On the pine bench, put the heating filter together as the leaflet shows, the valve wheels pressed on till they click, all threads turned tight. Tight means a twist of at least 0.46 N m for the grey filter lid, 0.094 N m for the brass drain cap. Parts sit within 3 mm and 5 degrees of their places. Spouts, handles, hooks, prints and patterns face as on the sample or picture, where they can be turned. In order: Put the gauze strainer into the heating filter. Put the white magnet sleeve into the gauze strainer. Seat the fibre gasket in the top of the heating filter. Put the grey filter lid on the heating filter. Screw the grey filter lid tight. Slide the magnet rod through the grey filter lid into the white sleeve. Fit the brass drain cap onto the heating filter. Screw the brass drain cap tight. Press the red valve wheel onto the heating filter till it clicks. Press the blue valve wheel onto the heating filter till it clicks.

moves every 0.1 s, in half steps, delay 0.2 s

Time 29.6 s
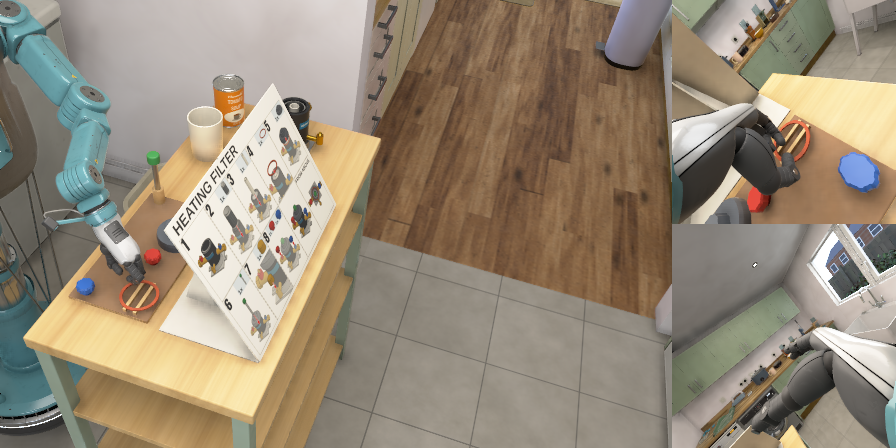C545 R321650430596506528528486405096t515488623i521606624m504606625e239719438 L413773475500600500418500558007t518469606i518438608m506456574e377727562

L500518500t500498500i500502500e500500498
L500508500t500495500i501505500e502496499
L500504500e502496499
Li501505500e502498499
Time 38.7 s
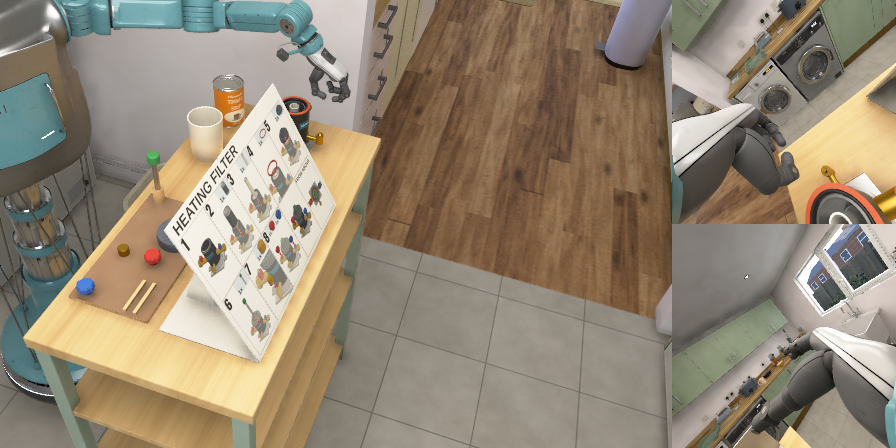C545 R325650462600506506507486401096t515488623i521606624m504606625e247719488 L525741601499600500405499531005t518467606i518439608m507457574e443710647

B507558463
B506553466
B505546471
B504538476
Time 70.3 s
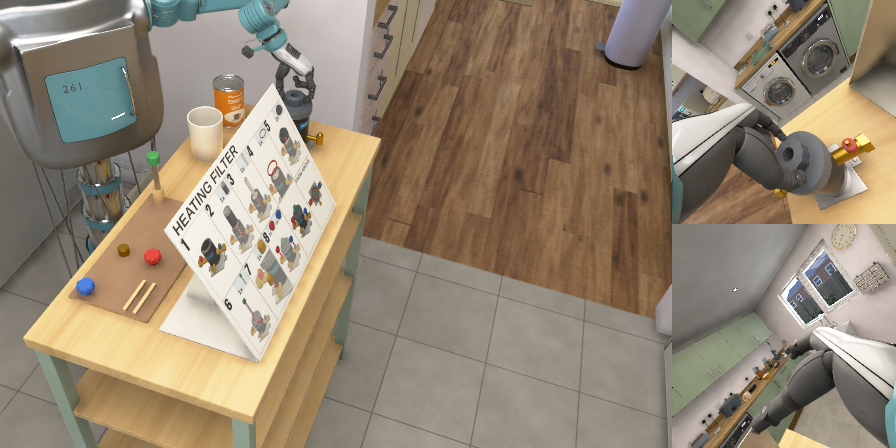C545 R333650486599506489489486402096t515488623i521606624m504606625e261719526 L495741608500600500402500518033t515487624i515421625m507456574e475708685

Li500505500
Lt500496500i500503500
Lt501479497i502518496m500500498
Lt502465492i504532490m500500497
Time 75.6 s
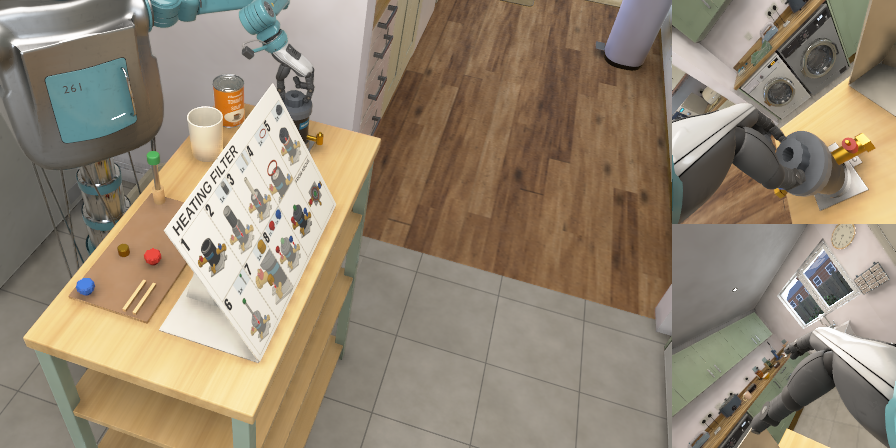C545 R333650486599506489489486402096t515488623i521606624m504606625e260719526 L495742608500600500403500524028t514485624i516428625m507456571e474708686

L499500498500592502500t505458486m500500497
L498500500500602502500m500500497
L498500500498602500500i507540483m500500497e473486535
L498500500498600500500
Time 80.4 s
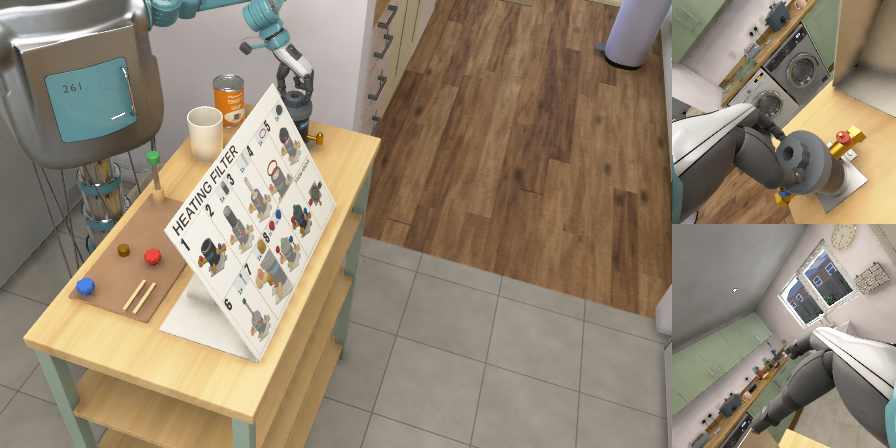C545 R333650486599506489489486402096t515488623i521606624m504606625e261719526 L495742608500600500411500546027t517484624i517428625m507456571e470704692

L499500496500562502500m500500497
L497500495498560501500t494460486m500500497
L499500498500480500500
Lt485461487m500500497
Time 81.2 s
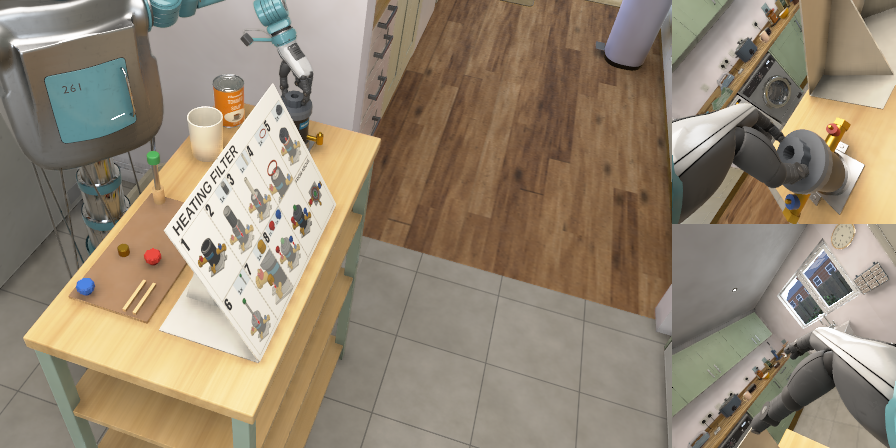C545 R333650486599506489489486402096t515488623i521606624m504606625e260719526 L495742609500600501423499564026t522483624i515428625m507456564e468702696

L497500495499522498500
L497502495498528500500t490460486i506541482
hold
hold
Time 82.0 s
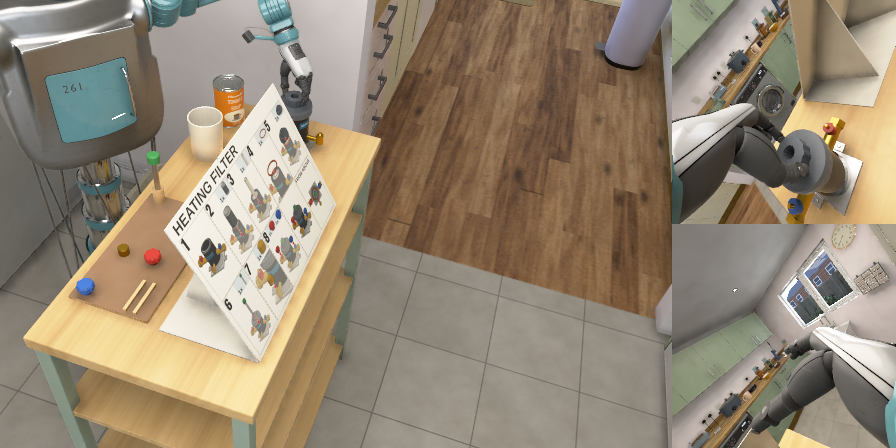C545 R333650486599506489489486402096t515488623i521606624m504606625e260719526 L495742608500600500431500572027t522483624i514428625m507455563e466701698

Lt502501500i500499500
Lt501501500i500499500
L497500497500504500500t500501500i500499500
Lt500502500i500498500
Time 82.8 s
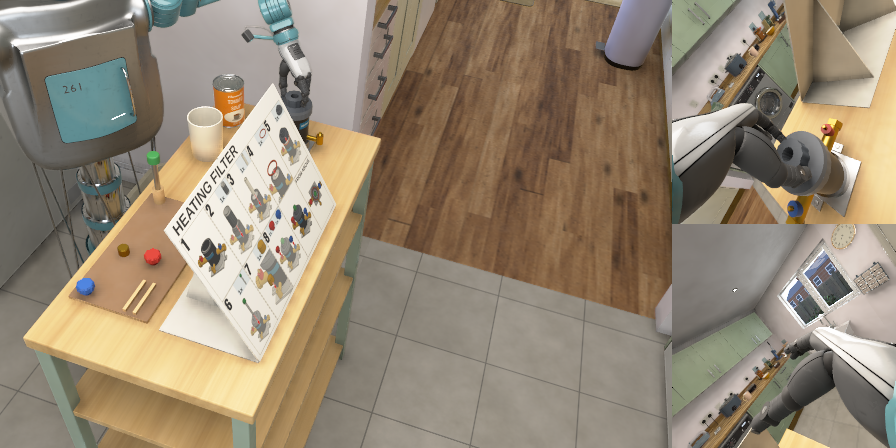C545 R333650486599506489489486402096t515488623i521606624m504606625e260719526 L494741608500600500433500574038t521490625i514418625m507456566e466701698

L464466469491506512500t496494500i500505500m499499505
L444470452489508520500t498494500i500505500
L429478438486508523500i500505500m500500502
L422488432484508525500t500496500i501505500
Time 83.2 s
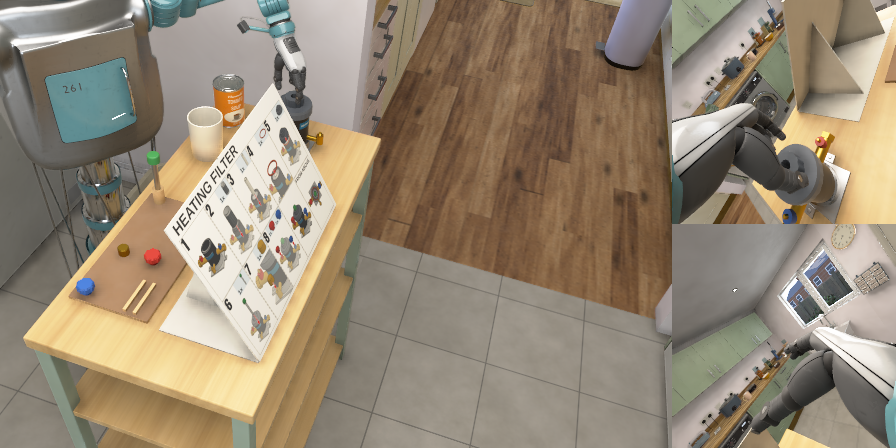C545 R333650486599506489489486402096t515488623i521606624m504606625e260719526 L484734600489599493436499577035t515488625i515419625m506456574e469703694

L418496431482510524500i500505500
L416498429481510526500t500497500
L418500429481510526500t500501500i500501500
L419504427483510527500t500495499i500506499m500500499e523526446
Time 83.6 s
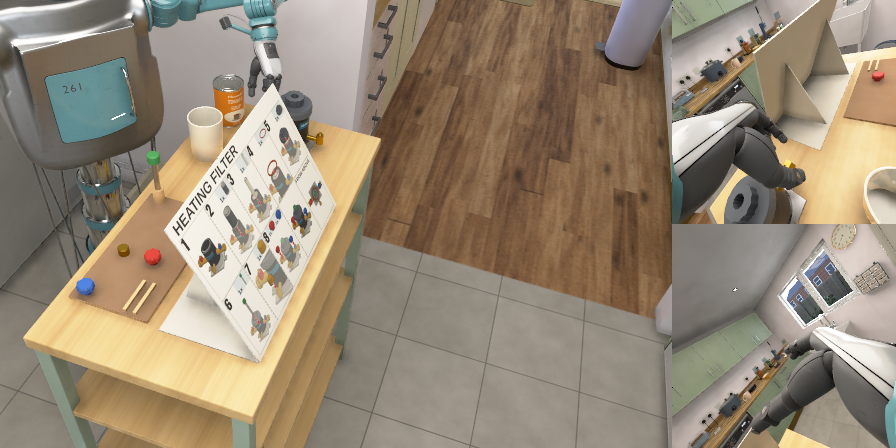C545 R333650486599506489489486402096t515488623i521606624m504606625e260719526 L468733586472595483441497581030t515485625i515424625m506457574e475708684

L419506427483510527500t500499500i500501500m500500501
L418504429482508524500t500497500i500503500m499500500
L416506429482508524500i500497500m500500501
L416506429481510526500t500499500i500498500
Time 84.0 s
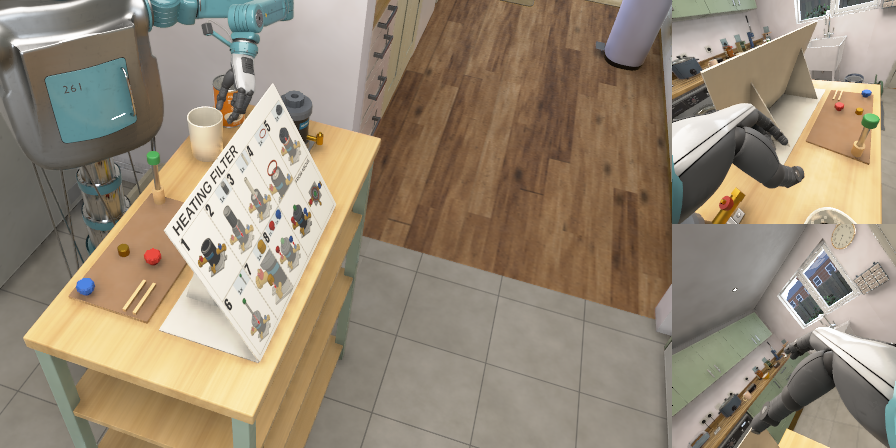C545 R333650486599506489489486402096t515488623i521606624m504606625e260719526 L448734569452584474448497586026t515482624i515426625m506457574e479715671

L420508430481510526500
L424508432484508525500
L429508438485506521500
L440508449488506518500
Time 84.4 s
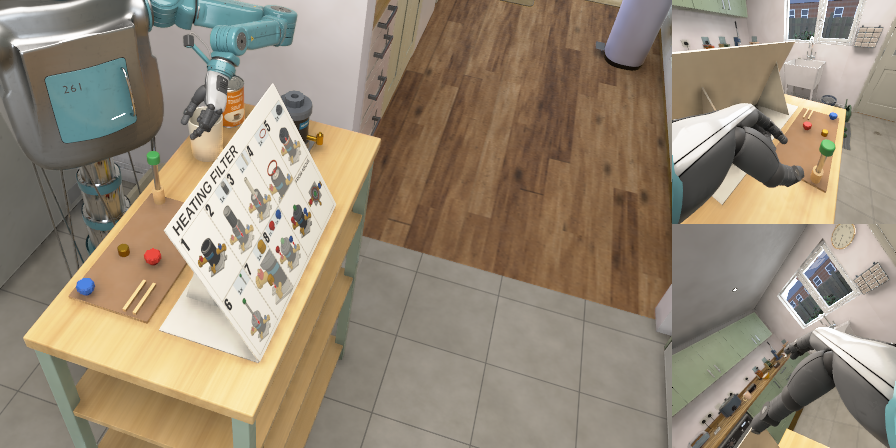C545 R333650486599506488489486402096t515488623i521606624m504606625e260719526 L432735556437571469454498589026t515482624i515424625m506457575e480724656

L455508463490506514500e492524463
L475506477494502509500
L488502489495500505500
L495502497
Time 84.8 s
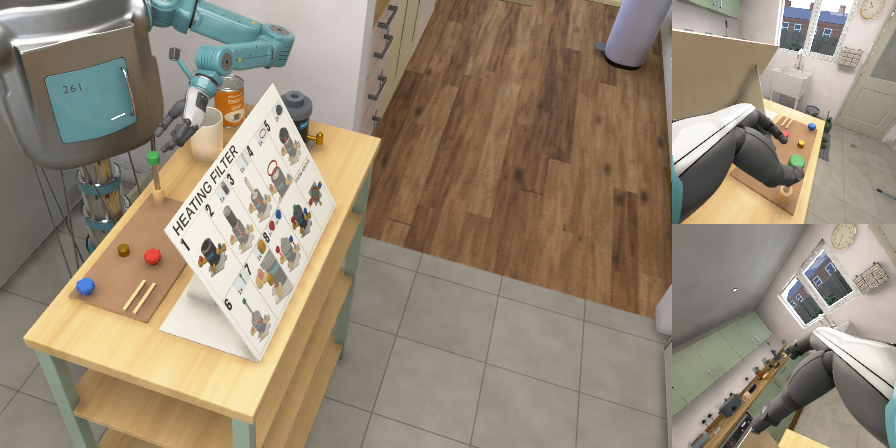C545 R333650486599506489489486402096t515488623i521606624m504606625e260719526 L421736547429562467458500591026t515482624i515424625m506457575e478730647

hold
hold
L499512498
L496526493
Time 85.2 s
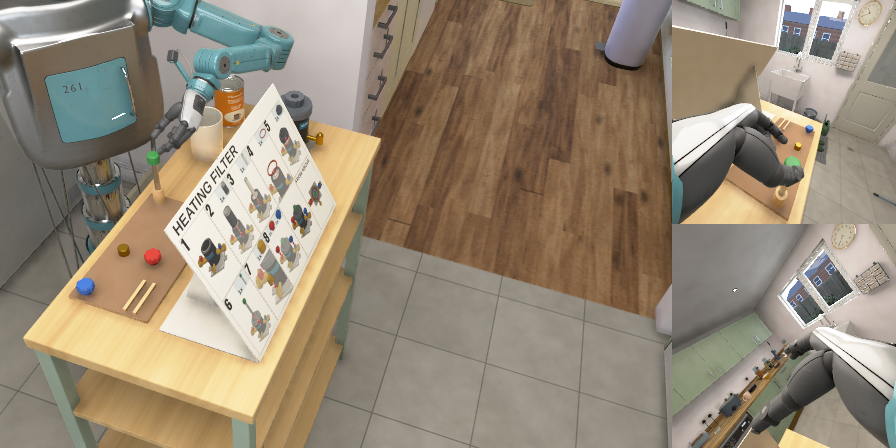C545 R333650486599506489489486402096t515488623i521606624m504606625e260719526 L421736546428561466458501591026t515482624i515424625m506457575e478731646

L490536491
L490536491
L491528494
L495518497t500497500i500502500
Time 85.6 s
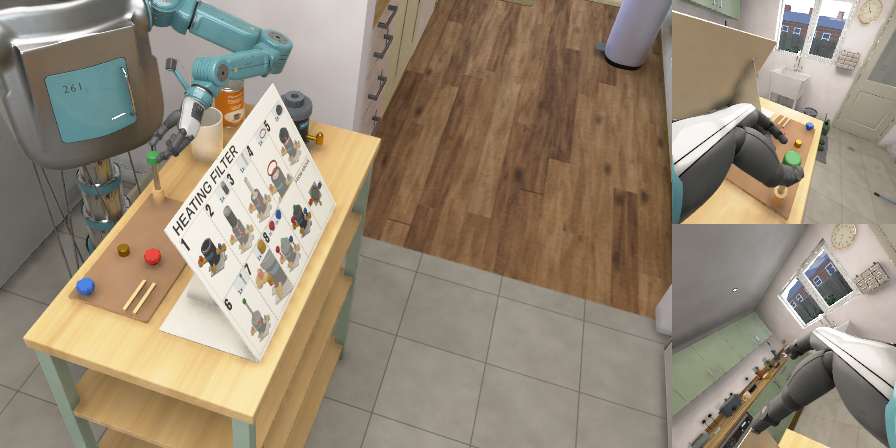C545 R333650486599506489489486402096t515488623i521606624m504606625e260719526 L419743545428561466458500591026t515482624i515424625m506457575e476735646

L497510497t500495500i500505500
hold
L500502500t500496500i500505500
Lt500496500i500505500
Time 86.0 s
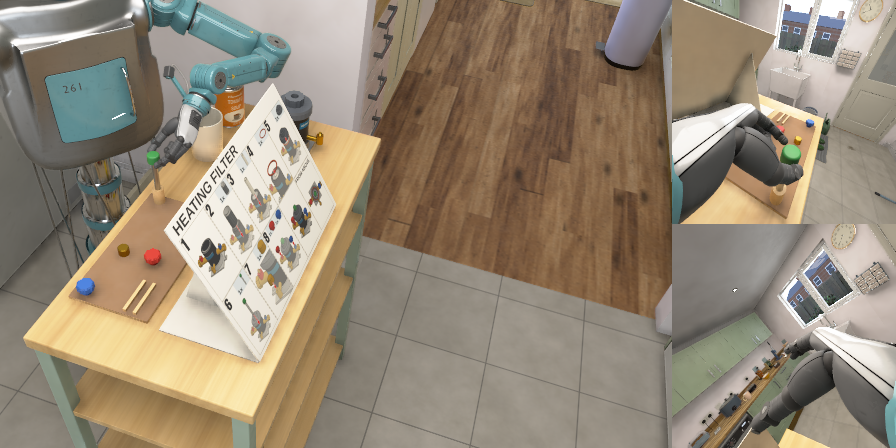C545 R333650486599506489489486402096t515488623i521606624m504606625e260719526 L418745544428561466458501591020t515477624i515429625m506457575e476736645

Lt500496500i500505500
Lt500496500i500505500
Lt500496500i500505500
Lt500499500i500501500
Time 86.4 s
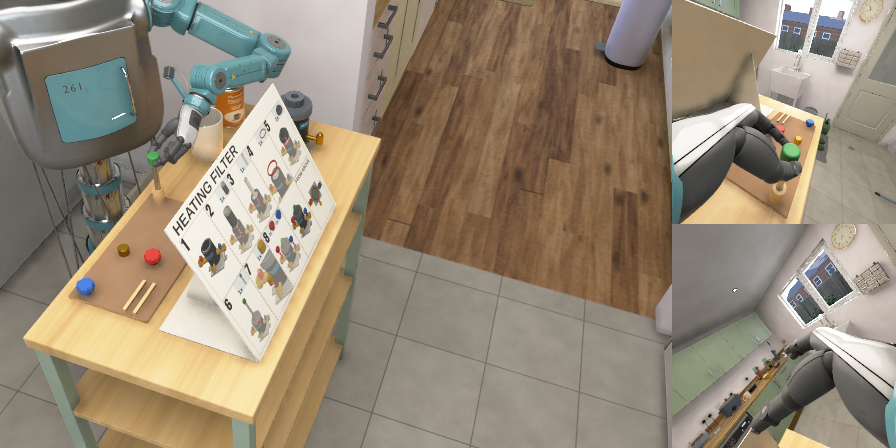C545 R333650486599506489489486402096t515488623i521606624m504606625e260719526 L418745544428561466458501591014t516474625i515434626m506457575e476736645

Lt500495498i501505498m500500499
Lt500490497i501510497m500500497
L500498500t501487496i502513496
L500490500t501488497i502512497m500500497
L500478500t501488497m500500497
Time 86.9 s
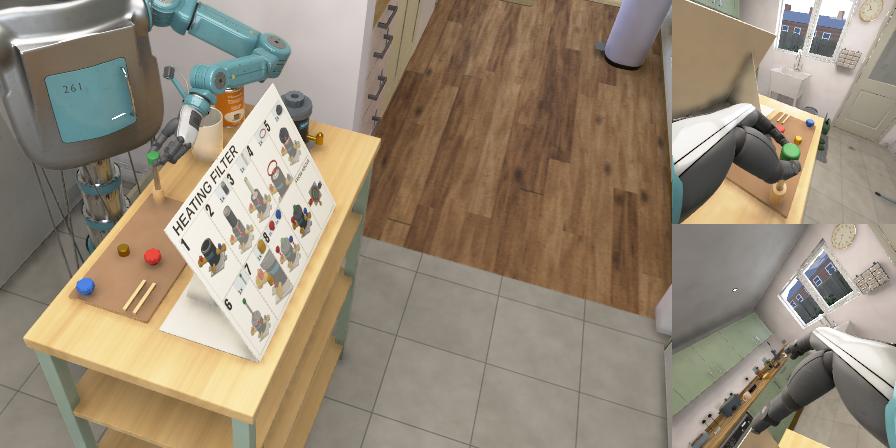C545 R333650486599506489489486402096t515488623i521606624m504606625e260719526 L418745544428561466458501591012t515473624i515435625m507457572e476736645

L500466500m500500497
L500456500502500500500m500500497
L501450502502498500500
L508448508500496500500m500500497
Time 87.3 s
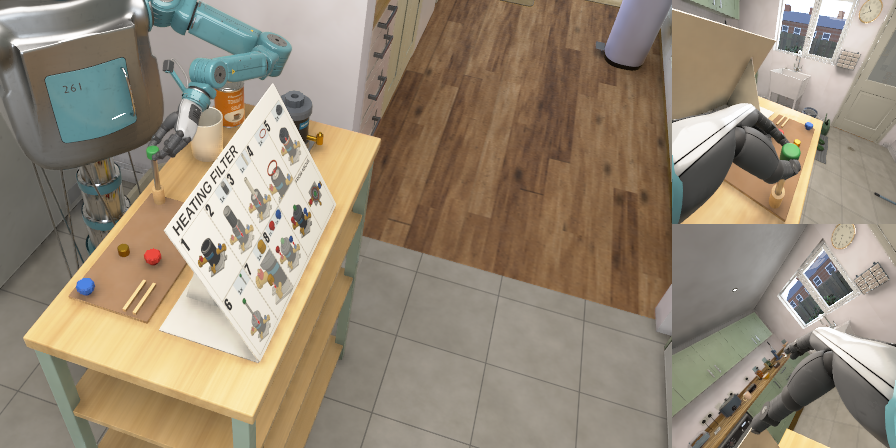C545 R333650486599506489489486402096t515488623i521606624m504606625e260719526 L418737544428561466457500590012t515472624i516435625m507456568e477734644

L527446525500492500500
L547444544500486500500t502488497m500500497
L566448559500482500500
L576456568500480500500m500499498
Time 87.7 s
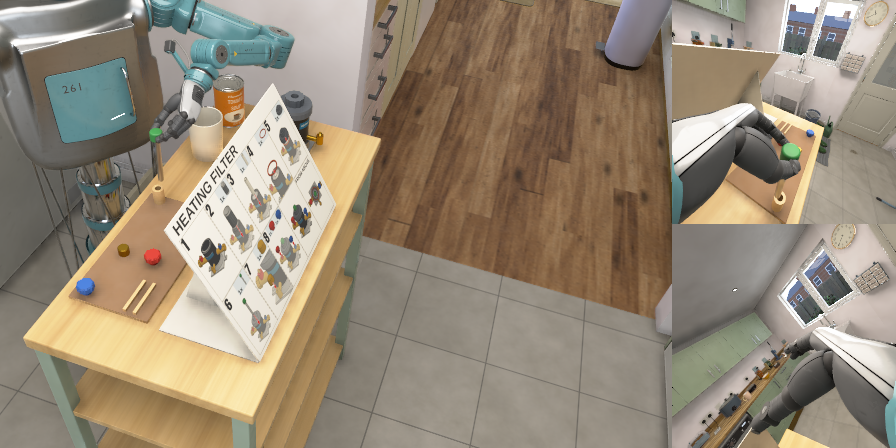C545 R333650486599506489490486402096t515488623i521606624m504606625e260719526 L426726551431561460450500587012t515472624i516435625m507456565e479727648

L579462572500478500500
L579464572500478500500
L579466572500480500500
L579466572500480500500
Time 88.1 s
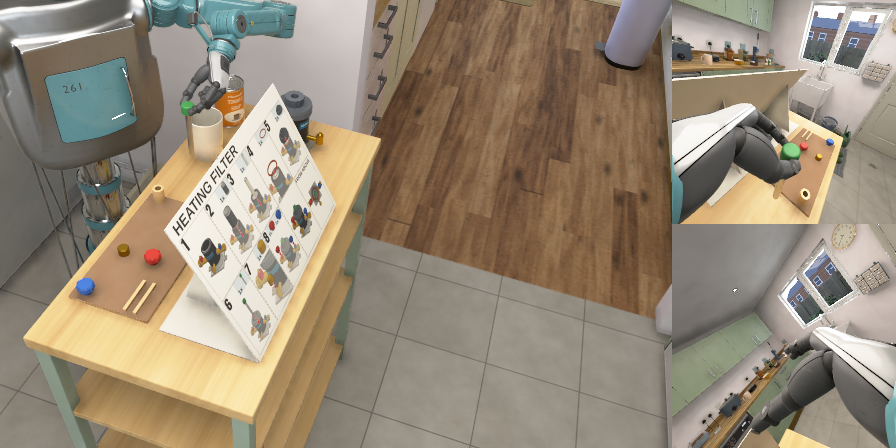C545 R333650486599506489490486402096t515488623i521606624m504606625e260719526 L443717565438561450437500578012t515473624i516435625m507455564e479717671

L581468573500480500500
L581470573500478500500e442432597
L582470571500478500500
L581470573500478500500
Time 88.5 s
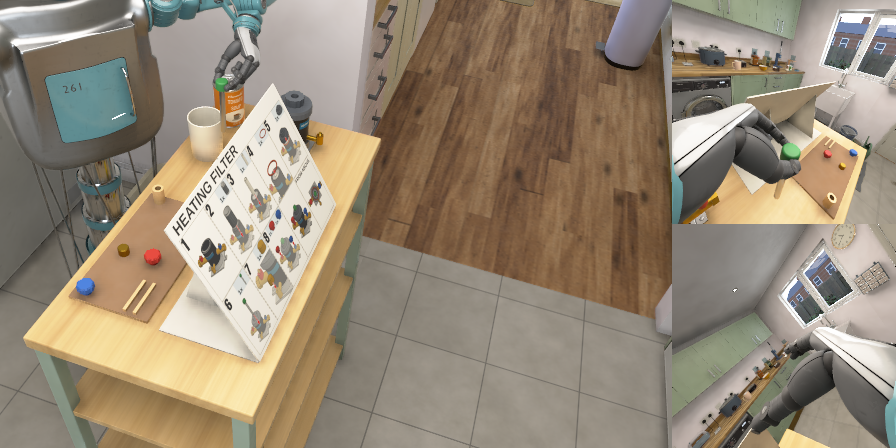C545 R333650486599506489490486402096t515488623i521606624m504606625e260719526 L461711580447561441426500567012t515473624i516435625m507455564e469702694

L583474573500480500500
L583474573500480500500
L581478573502480500500
L578482570502480500500
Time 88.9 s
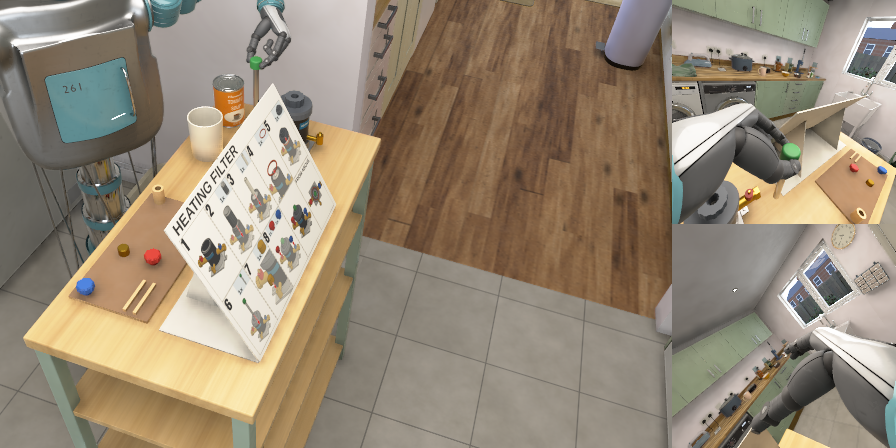C545 R333650486599506489490486402096t515488623i521606624m504606625e260719526 L477706594455560434417500556012t515473624i516435625m507455564e457694707

L570490562500480500500
L558498551500484498500
L539506534500490498500
L522510520500494500500
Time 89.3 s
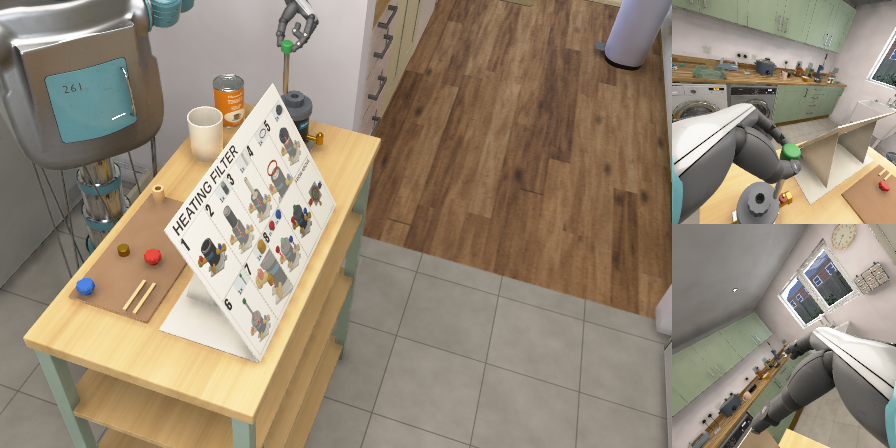C545 R333650486599506489490486402096t515488623i521606624m504606625e260719526 L493703608465561428410501544012t515473624i516435625m507455564e450693712

L508508508
L501502502
hold
hold
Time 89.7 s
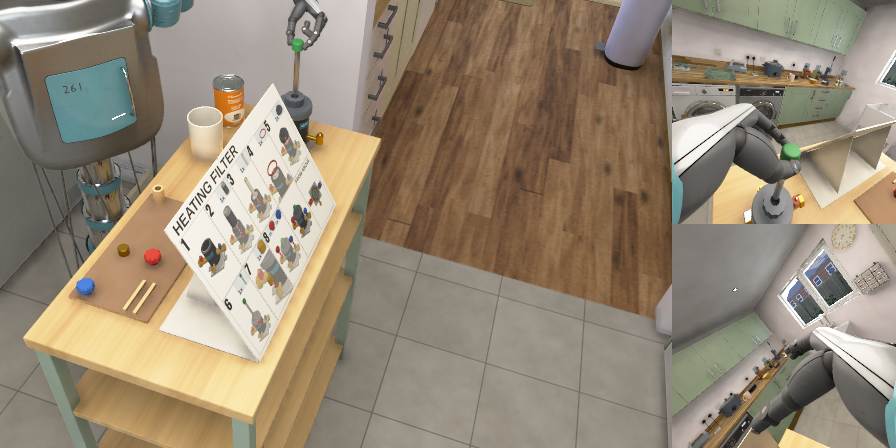C545 R333650486599506489489486402096t515488623i521606624m504606625e260719526 L495705609467560428409500542012t516473624i516435625m507455564e449694713

L498510500
L498524500
L498540500
L498552500
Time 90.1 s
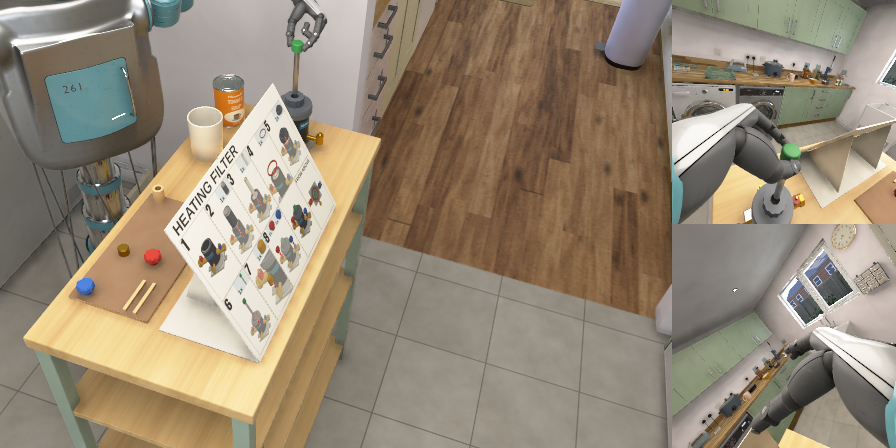C545 R333650486599506489489486402096t515488623i521606624m504606625e260719526 L495708609467560428409500542012t516473624i516435625m507455564e449694714

L500560500
L500560500
L500560500
L500560502t503488497m500499499
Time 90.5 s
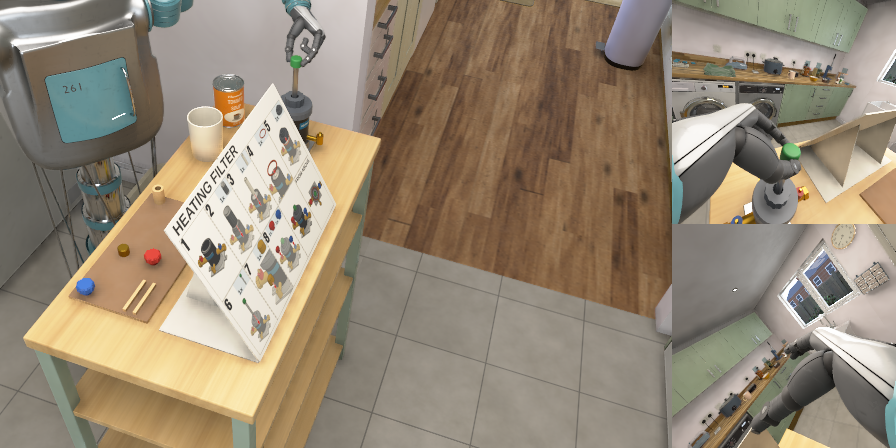C545 R333650486599506489489486402096t515488623i521606624m504606625e260719526 L495719609467560428409500542012t515473624i516435625m507455564e448695714

L500560502
L500558500
L500548500
L500538500
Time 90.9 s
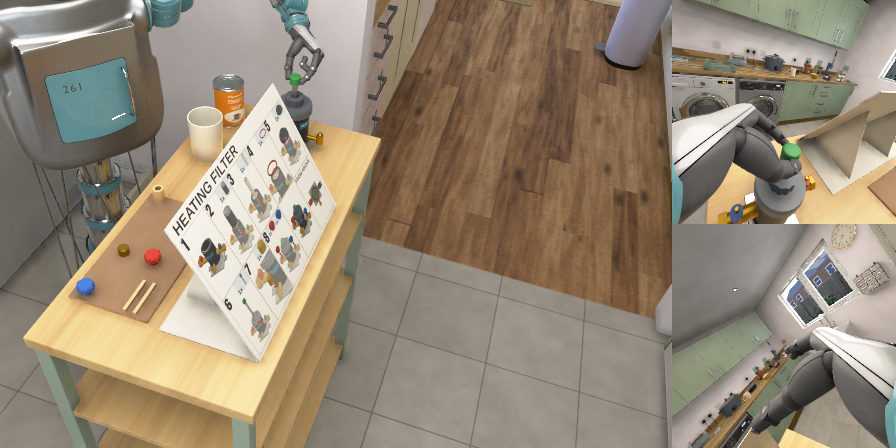C545 R333650486599506489489486402096t515488623i521606624m504606625e260719526 L495732609467560428409500542013t517473624i516435625m507454563e448697714

L500524500
L500512500
L500504500
Lt501491498i501509498
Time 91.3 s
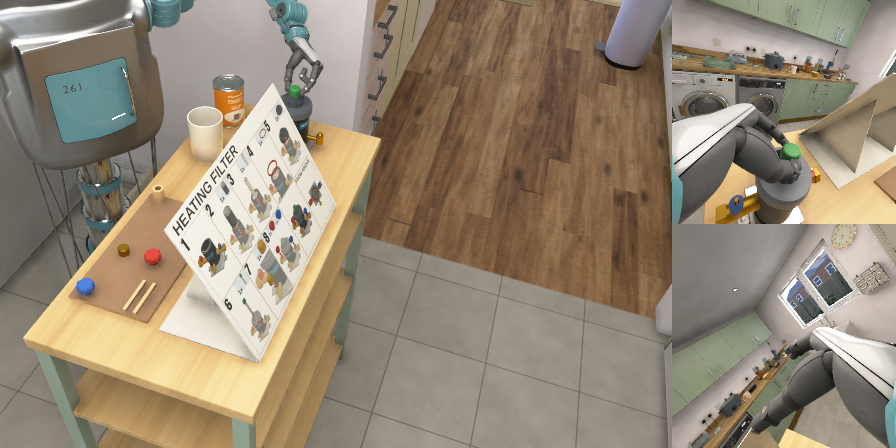C545 R333650486599506489489486402096t515488623i521606624m504606625e260719526 L495738609467560428409501542013t517473624i516435625m507454563e449698714

L500502500t500497499i500503499
Lt500501500i500499500
Lt500501500i500499500
Lt500502500i500498500
Lt500502500i500498500
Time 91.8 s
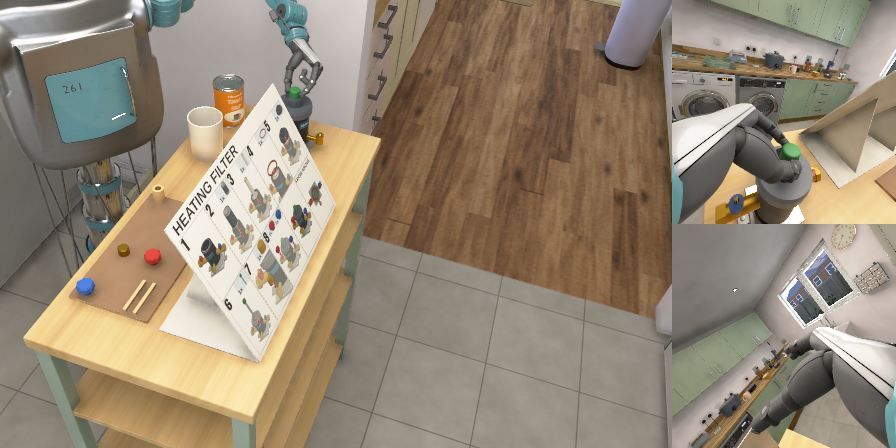C545 R333650486599506489489486402096t515488623i521606624m504606625e260719526 L495738609467560428409500542015t516474624i516433625m507454563e449698714

Lt500505500i500495500m500501502
Li500495500m500501505
Lm500500506
Lt499501500m500500506
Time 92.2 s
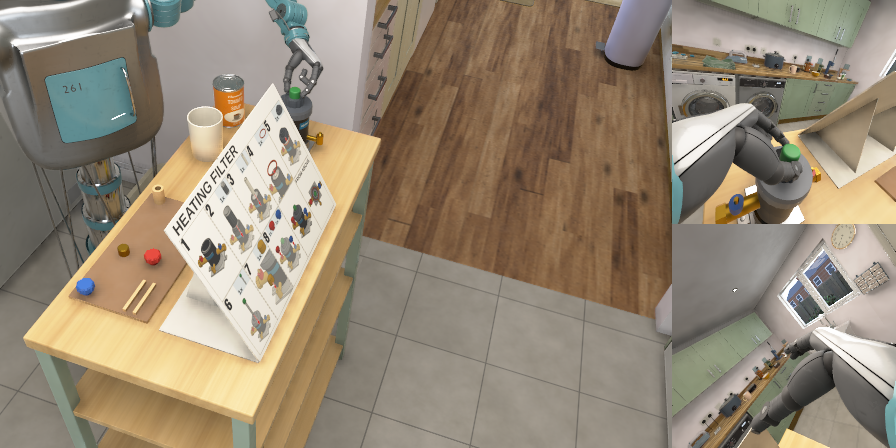C545 R333650486599506489489486402096t515488623i521606624m504606625e260719526 L495738609467560428409500542020t516477624i516430625m507455564e449698714

L498492500m500500505
L496482499500500498500t499499500m500501505
L482470490503508497500t500495500i500504500m500501503
L462464477504516493500t500499500i500501500m500501502
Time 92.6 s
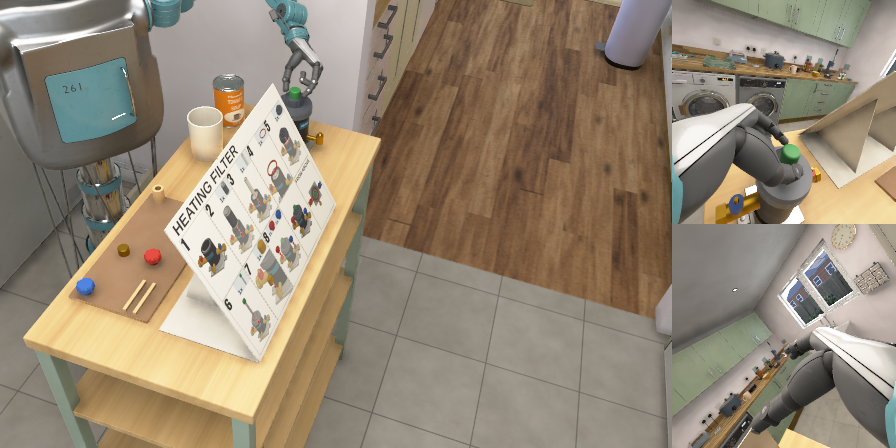C545 R333650486599506489489486402096t515488623i521606624m504606625e260719526 L495736609467561428409501542023t515479624i516427625m507456572e449697714

L440474459505524489500t500497500i500504500
L421490444505530487500t500502500i500499500
L413504434506532485500
L414516428506532485500e548510462
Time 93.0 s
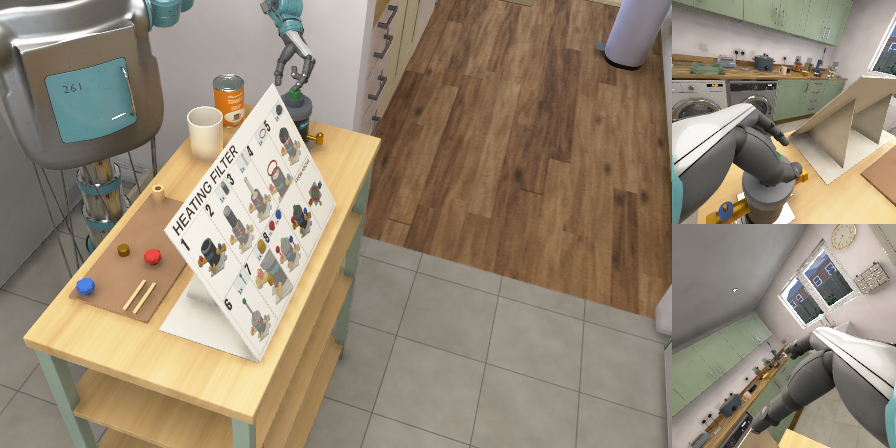C545 R333650486599506489489486402096t515488623i521606624m504606625e260719526 L485731603462565434416505554018t515476624i516430625m507457574e451696712

L418522423506534485500
L422524422506534485500
L424526420506532485500
L425528416506532485500
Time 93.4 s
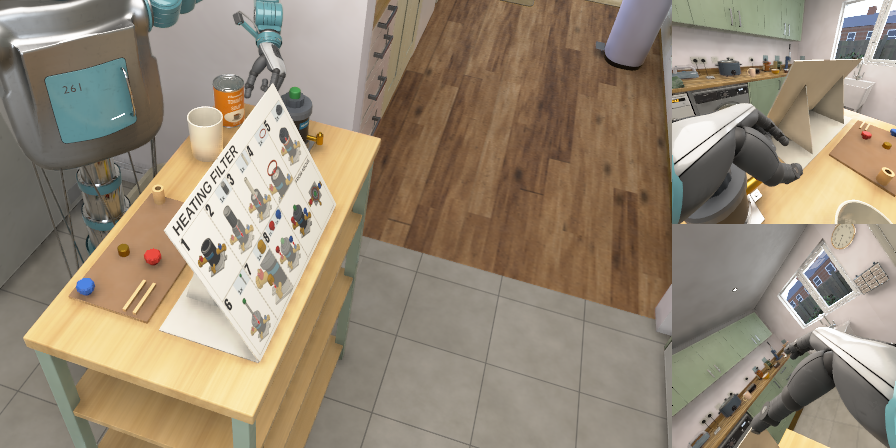C545 R333650486599506489489486402096t515488623i521606624m504606625e260719526 L466735588455573448433511573021t515478624i516429625m507457574e463700701

L428528415506532485500
L430530413506532485500
L431530411504534484500e541560372
L431530411506534485500
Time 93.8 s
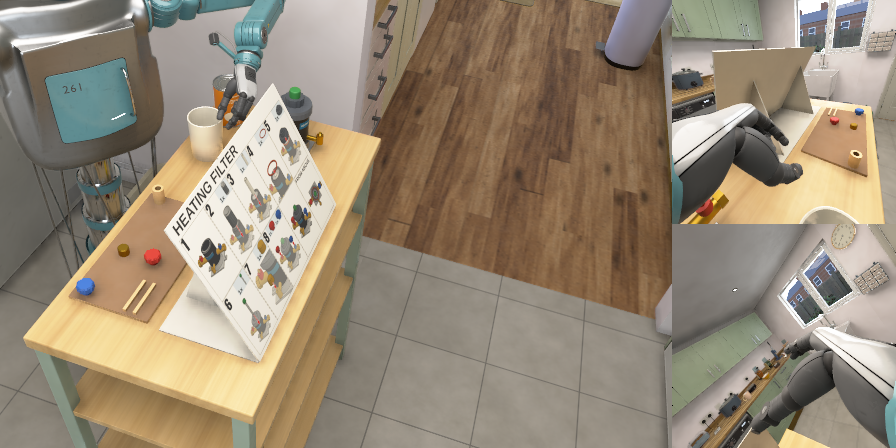C545 R333650486599506488489486402096t515488623i521606624m504606625e260719526 L448742569453581464456514589021t515478624i516428625m507457574e477714679

L433528410506532483500
L435530409506532485500
L436530407506532485500
L438530405504532484500
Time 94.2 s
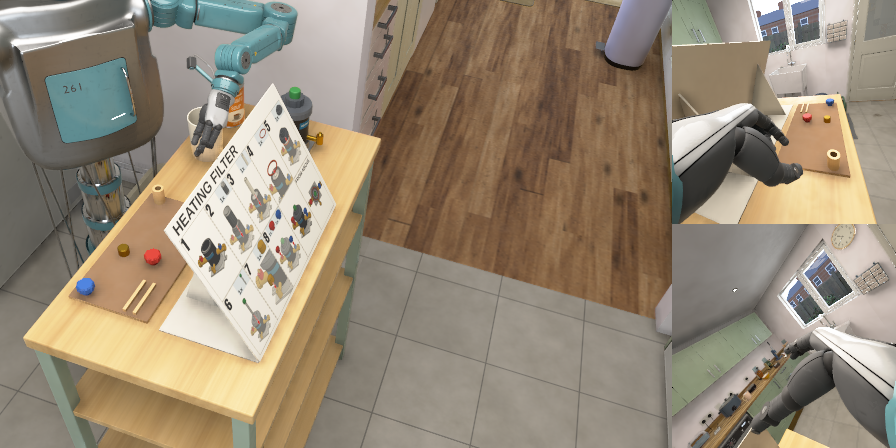C545 R333650486599506488489486402096t515488623i521606624m504606625e260719526 L434749551456587479481513597021t515478624i516428625m507457574e480724650

L440528406504532484500
L441528404506532485500e458498375
L443528402506532483500e447490376
L446528401504532482500e434490381
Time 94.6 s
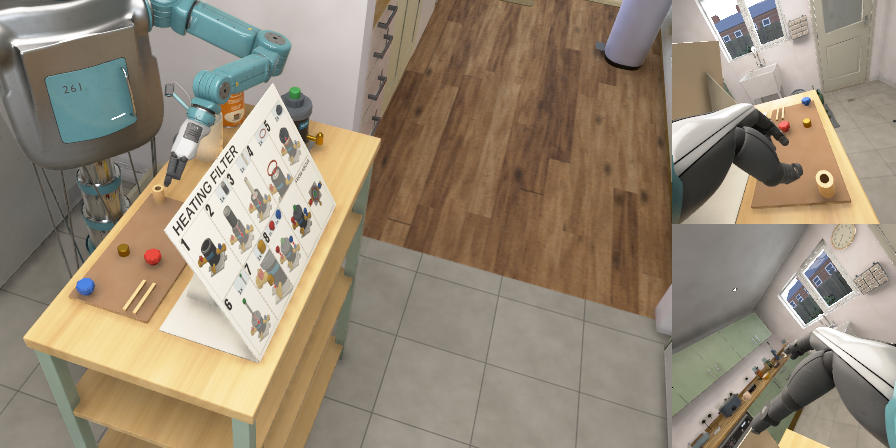C545 R333650486599506488489486402096t515488623i521606624m504606625e260719526 L421755531462592493506510599021t515478624i516428625m507457574e473727622

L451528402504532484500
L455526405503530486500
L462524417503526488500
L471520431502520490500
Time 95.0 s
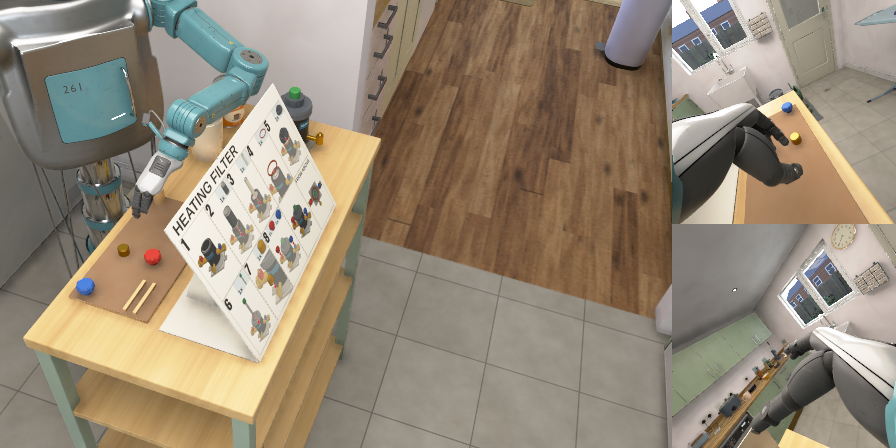C545 R333650486599506488489486402096t515488623i521606624m504606625e260719526 L411762511473596505530503595021t515478624i516428625m507457574e456724598

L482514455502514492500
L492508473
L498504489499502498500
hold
